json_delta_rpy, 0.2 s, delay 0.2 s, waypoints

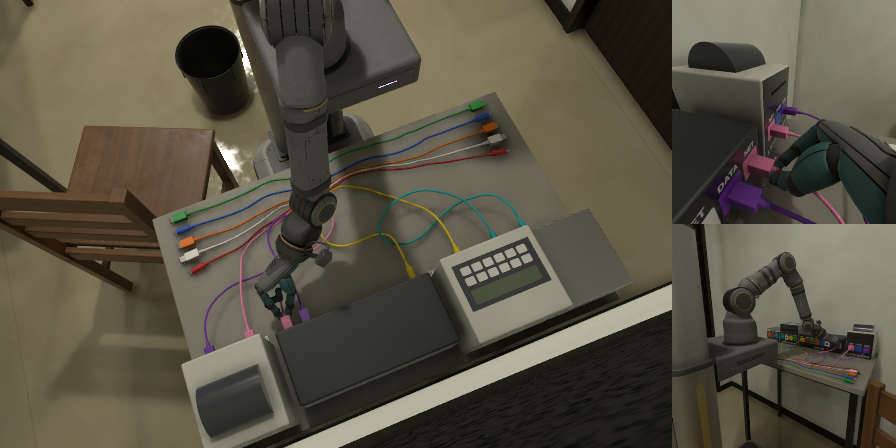R 520 -242 53, 66 -6 -75, -9 -100 0, 0, tips 11 33 104, 13 47 106, 5 37 56. Base. Camera 732 -175 974, -34 8 -94, 37 93 -5

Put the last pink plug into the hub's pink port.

{"arm": {"position": {"x": 0.0, "y": 0.5, "z": 1.0}, "rotation": {"roll": 0.0, "pitch": -0.1, "yaw": 1.4}, "thumb": {"thumb_x": 2.4, "thumb_y": 5.6, "thumb_z": -2.0}, "index": {"index_x": 1.5, "index_y": -9.4, "index_z": -4.0}, "middle": {"middle_x": 0.0, "middle_y": 0.0, "middle_z": -0.6}}, "base": {"forward": 0.1, "left": 0.1, "turn_left": 0.0}}
